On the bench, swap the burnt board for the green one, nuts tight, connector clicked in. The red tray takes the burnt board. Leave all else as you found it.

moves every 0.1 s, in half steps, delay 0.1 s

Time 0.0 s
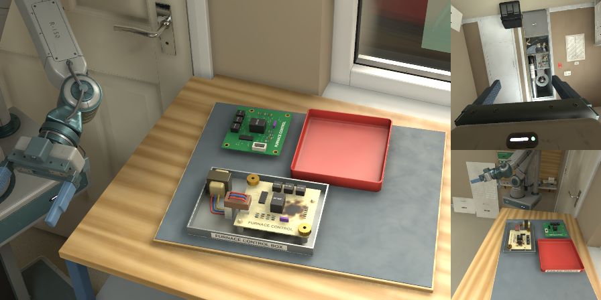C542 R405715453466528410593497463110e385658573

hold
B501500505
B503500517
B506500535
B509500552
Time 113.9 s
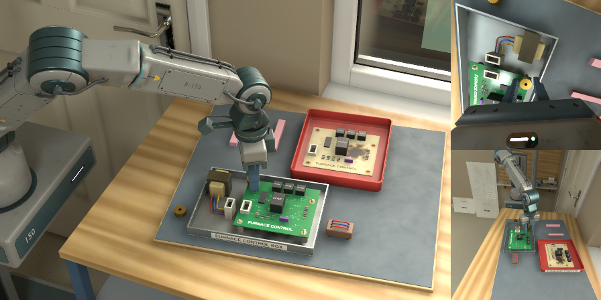C542 R499770525501600500489500599023e422675503

hold
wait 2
R500500500500546500500
R500500500502590500500
R500500500502612500500
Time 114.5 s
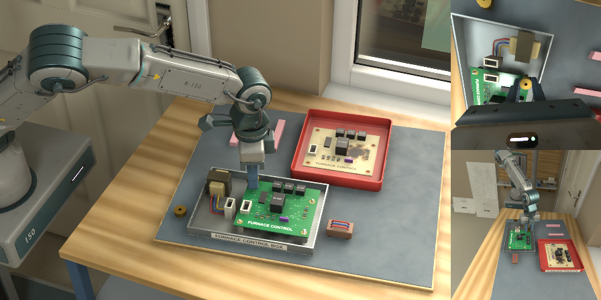C542 R499770525501600500519500598023e422674506

R500500500500614500500
R500500500500614500500
R500500500500614500500
R500500500500614500500
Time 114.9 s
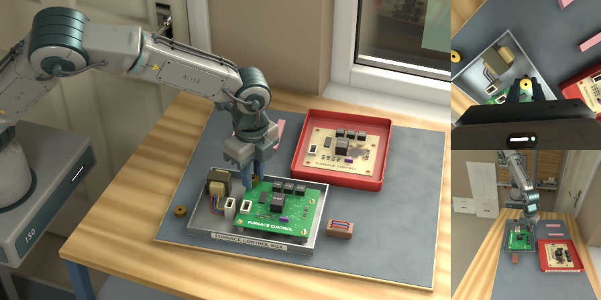C542 R499770525500600501584499555023e422671513

R500500498500616500500
R500500498500614500500
R500500498498614500500
R500500498498614500500
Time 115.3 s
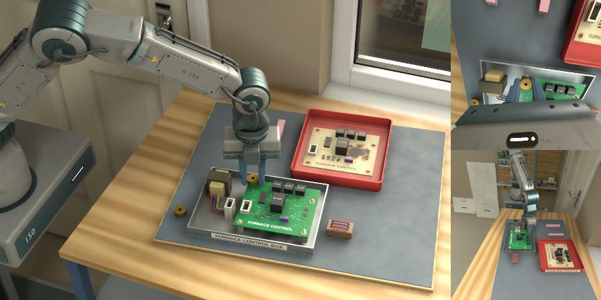C542 R499770525500600501597500477023e422669519

R500500498498614500500
R500500500500614498500
R500500500500614498500
R500500500500614500500e504496540
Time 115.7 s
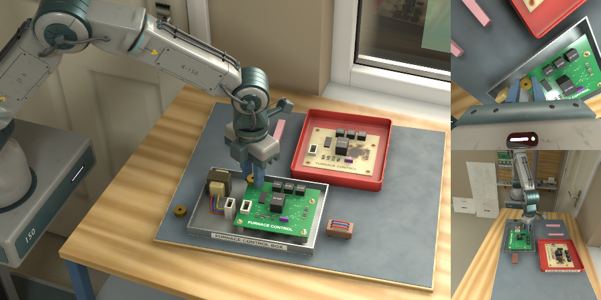C542 R499770525501600501551500414023e422668526

R500500498498614500500
R500500498498614500500
R500500498500616500500
R500500500500616500500
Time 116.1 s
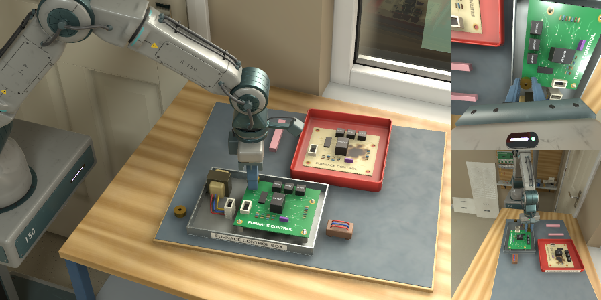C542 R499770525500600500473500404023e423668533

R500500500500614500500
R500500500500614500500
R500500500500614500500
R500500500500614500500
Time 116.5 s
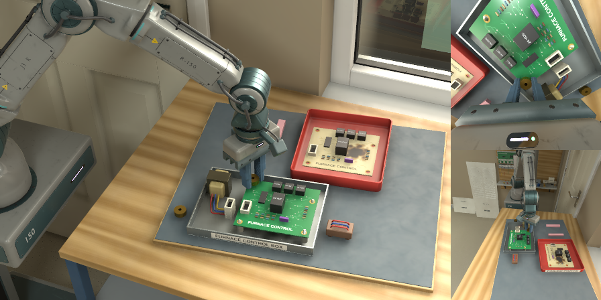C542 R499770525500600501412500453023e424668540

R500500500500614500500
R500500500500614500500
R500500500500610500500
R500500500500584500500
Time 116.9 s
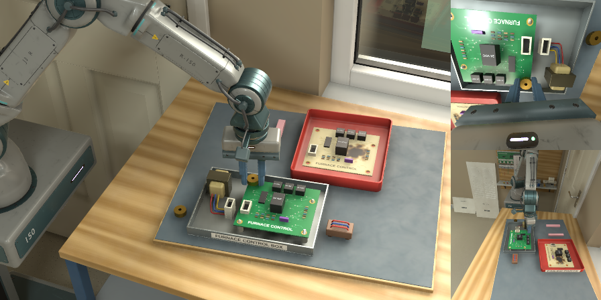C542 R499770525500600501405500531023e425669546

R500500500500556500500
R500500500500540500500
R500500500500536500500
R500500500500536500500
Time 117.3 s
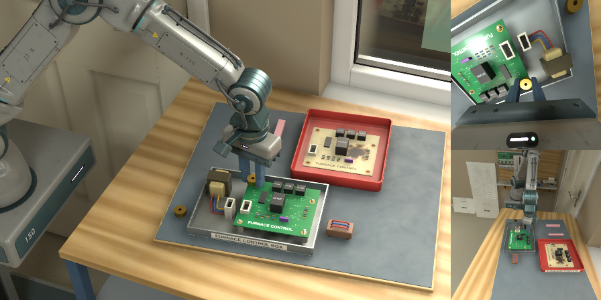C542 R499770524500600501421500561023e425670549

R500500500500538500500
R500500500500538500500
R500500500500536500500
R500500500500536500500
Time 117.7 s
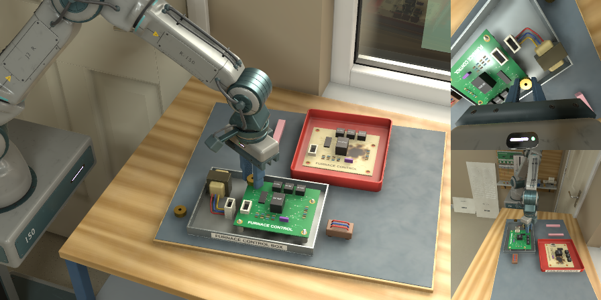C542 R499770524501600501440500580023e426671551

R500500500500536500500
R500500500500538500500
R500500500500538500500
R500500500500536500500
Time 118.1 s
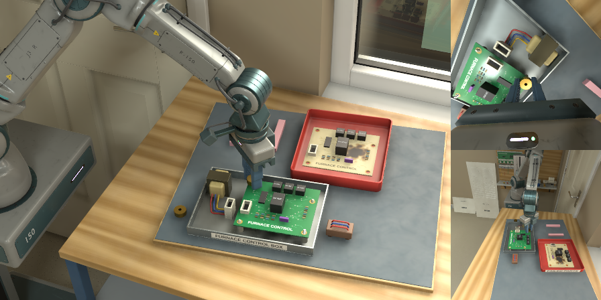C542 R499770524501600501463500593023e426672553

R500500500500536500500
R500500500500536500500
R500500500500538500500
R500502500500538500500
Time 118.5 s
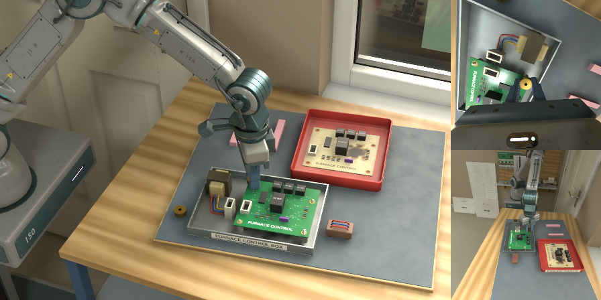C542 R499770524501600501488500599023e426673556

R500502500500538500500
R500502500500538500500
R500500500500498500500
hold
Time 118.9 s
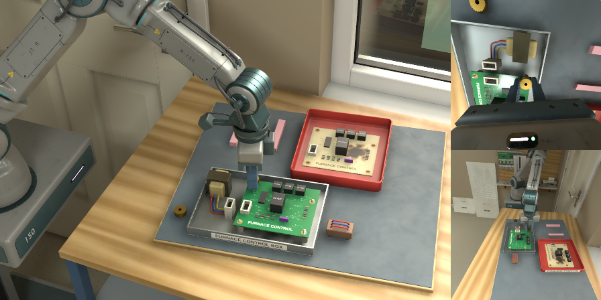C542 R499770524501600500505500600023e427673557

hold
hold
hold
R500500500500512500500
R500500500500522500500
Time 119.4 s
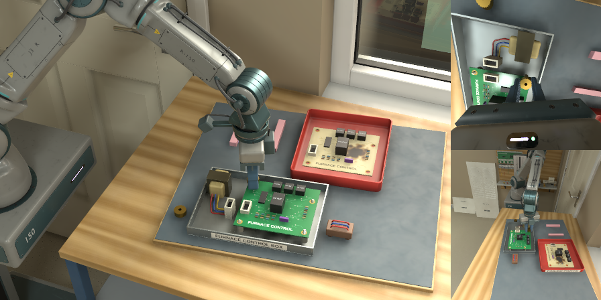C542 R499770524501600500500500600023e427673557

hold
R500500500500510500500
hold
hold
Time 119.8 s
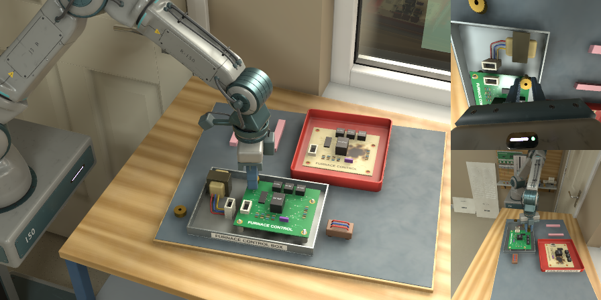C542 R499770524501600500509500600023e427673557

R500500500500502500518
hold
hold
R500500500500502500500
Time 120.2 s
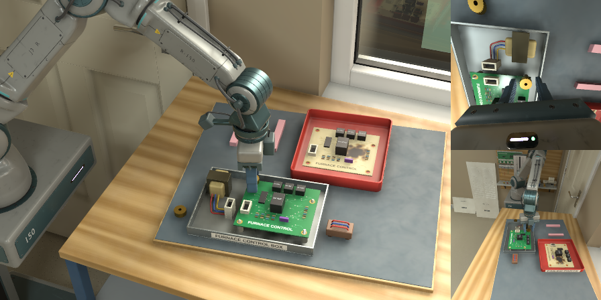C542 R499771524501600500509500600041e427673558

hold
hold
R500482498
R496466499500494500500
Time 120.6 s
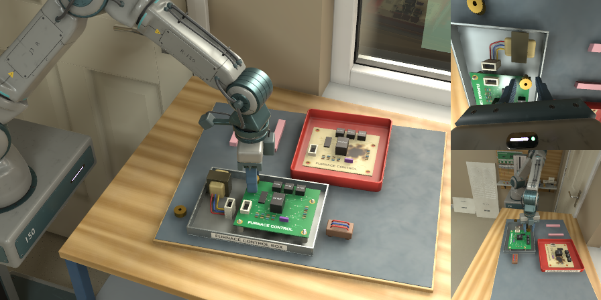C542 R499770524500600500510500599041e427673558

R484456494500464500500
R468462487500432500500
R459472483500408500500
R454486483500398500500
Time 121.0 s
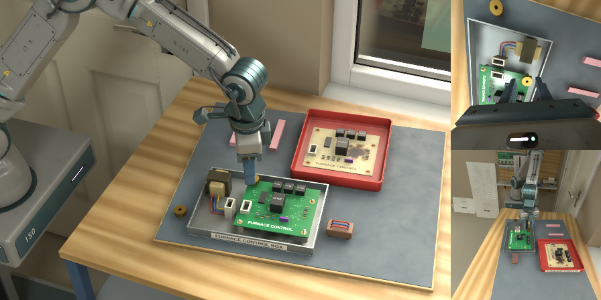C542 R495762523501600500478500598041e420666553

R454496483500394500500
R454498483500394500500
R452498483498394500500
R453500485499392502500
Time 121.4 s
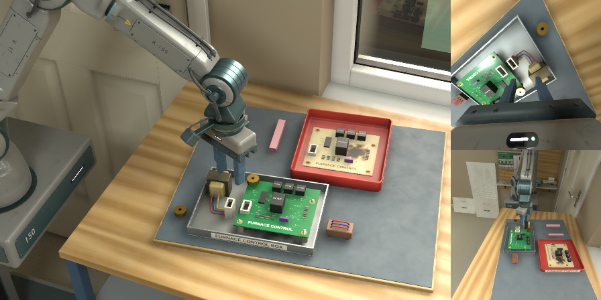C542 R486761519501600501418501557041e412660545

R453502485500392502500
R454500483500394502500
R454500483500394500500
R455502484500394500500
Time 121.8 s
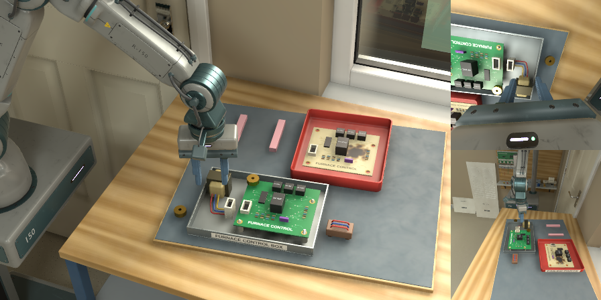C542 R476761516501600500401501485041e405655539

R453506485500394502500
R452510483500394502500
R455522484500396502500
R459532485500406500500
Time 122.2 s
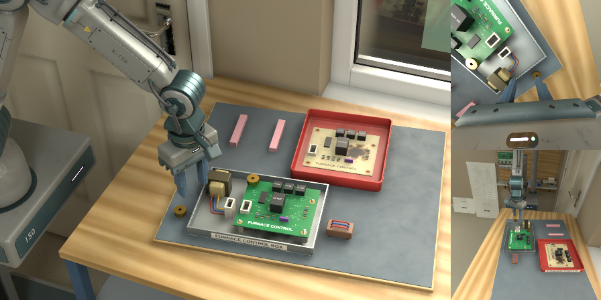C542 R467763513500600500438500422041e399652534

R473536490500436500500
R486532493500466500500
R498520499
R500508500
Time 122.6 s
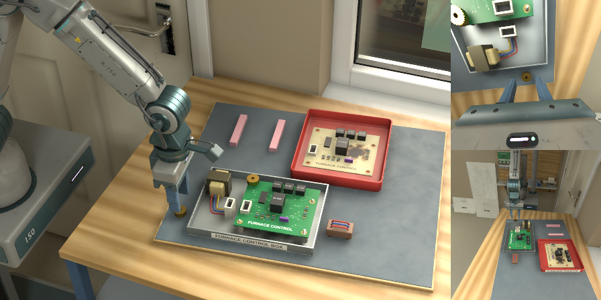C542 R462770511500600500473500404041e400653532

hold
hold
hold
R500512500
R498526500
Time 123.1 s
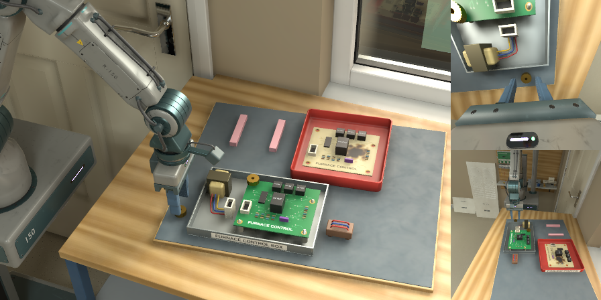C542 R462770511500600500473500404041e400653531

R498534500
R500530498
R500516498
hold
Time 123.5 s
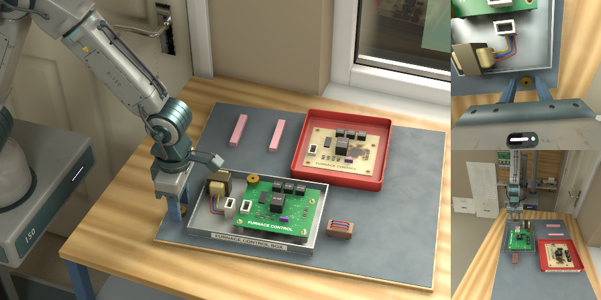C542 R462776511500600500473500404041e404655531

hold
R500500500500500500477
hold
hold
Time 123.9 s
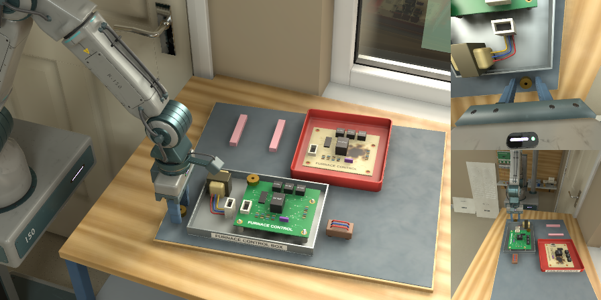C542 R462776511500600500473500404024e404655531

hold
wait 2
R500484500
R500468500
R500450500500498500500
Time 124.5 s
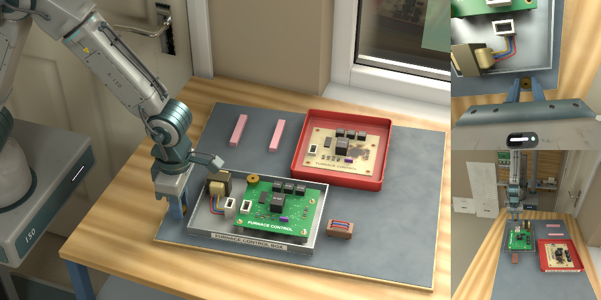C542 R462774511500600500473500404023e402654531

R506442499500492500500
R523452492500464500500
R542472485500434500500
R557492480500412502500
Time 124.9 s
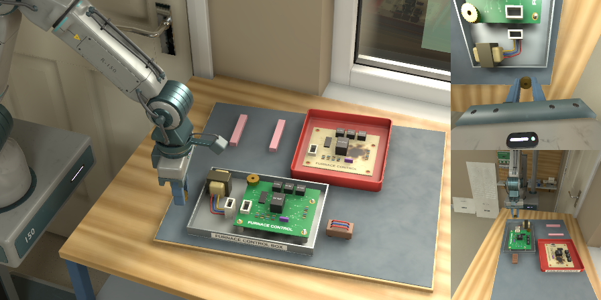C542 R466764509500600500497500400023e399653530

R563498478500402500500
R565500478500398500500
R564500476500398500500
R565500478500398500500e542530471
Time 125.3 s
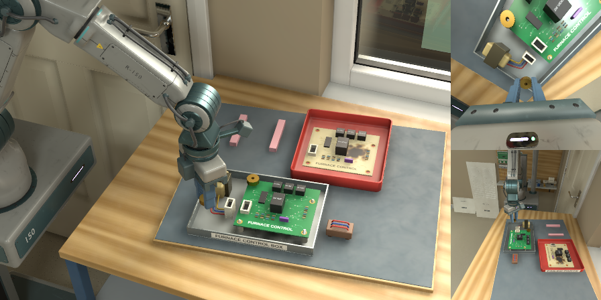C542 R479764505499600500562500422023e408658524

R565500478500398500500
R565500478500398498500
R564500476501398498500
R564500476502398500500
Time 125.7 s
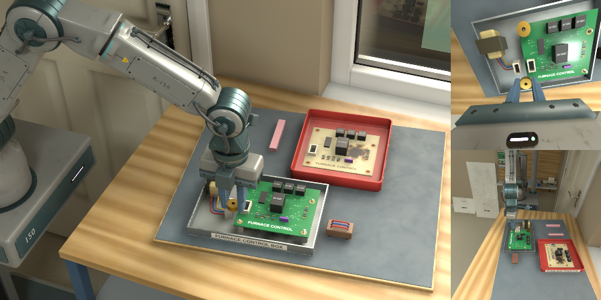C542 R493764501500600500598500482023e416665517

R565500478500398500500
R565502480500398500500
R565500478500398498500
R564500476500398498500
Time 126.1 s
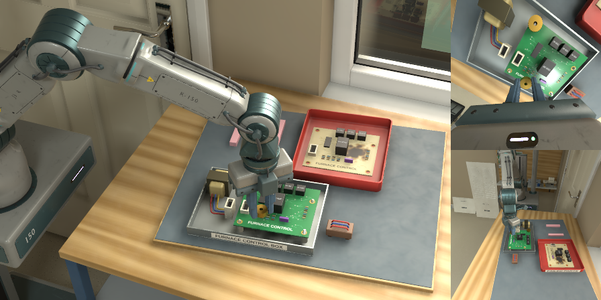C542 R506764496500600500586500552023e424675508

R565500478500398500500
R565500478500398500500
R561502481500404500500
R544508487500428500500e529570458
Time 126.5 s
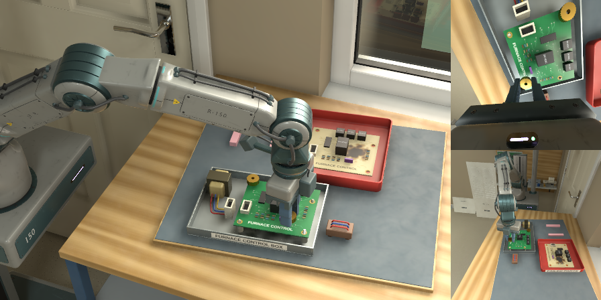C542 R519764492500600500531500595023e433689503

R527512493500452500500e513574435
R514508490501474498500e501558440
R506502492e501532469
Re500508492
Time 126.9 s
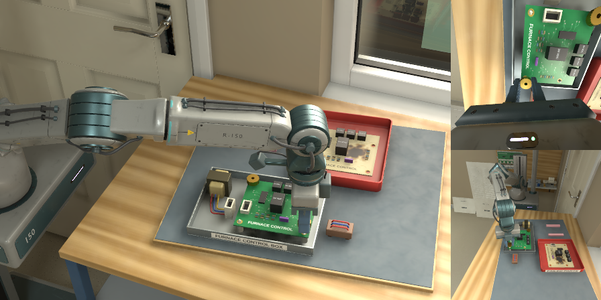C542 R523766490501600501508499600023e435700493

hold
R500498502
hold
hold
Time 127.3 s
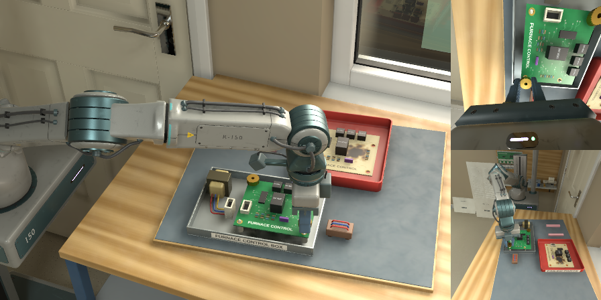C542 R523765490501600501508499600023e435700493

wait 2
R498504499
R497510497
R499512496
R500510498
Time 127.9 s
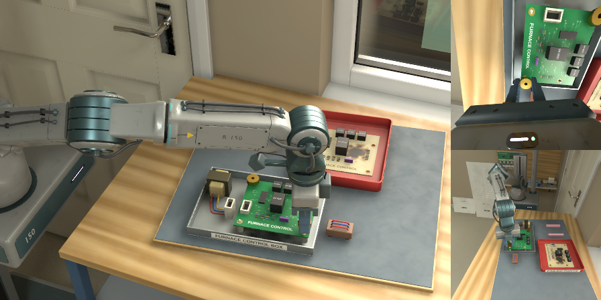C542 R523767490501600501508499600023e435700492

R502506500
R501504498
R500502500
R500502502
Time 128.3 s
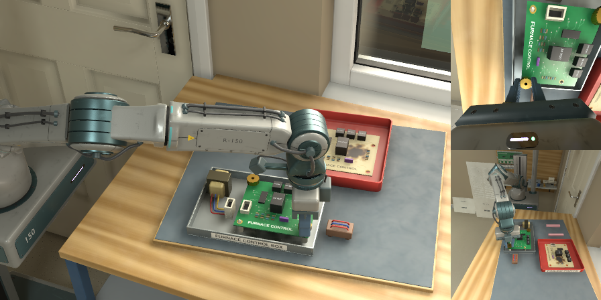C542 R523768490501600501508499600023e435701492

R499500502
R497500503
R496500501
R498500499
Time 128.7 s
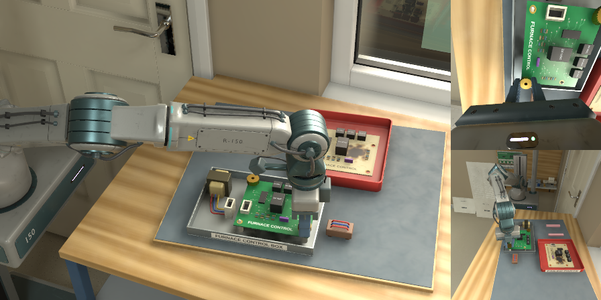C542 R523768490501600501509499600023e435700492

hold
R500500498
R500504500
R500508500
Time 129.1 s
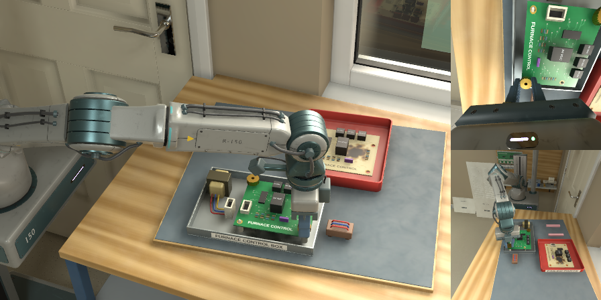C542 R523768490501600501509499600023e435701492

hold
hold
R500504502500544500500
R500504500500588500500
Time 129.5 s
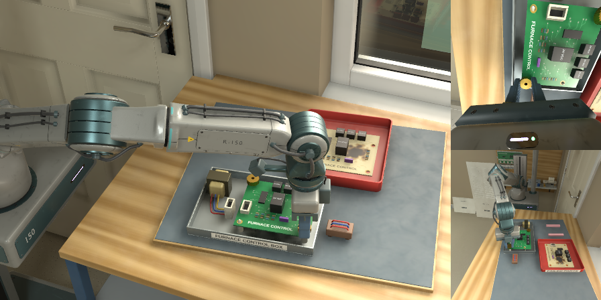C542 R523769490501600501510499599023e435701492

R500504500500610500500
R500504500500612500500
R500504500500614500500
R500504500500614500500e503492512
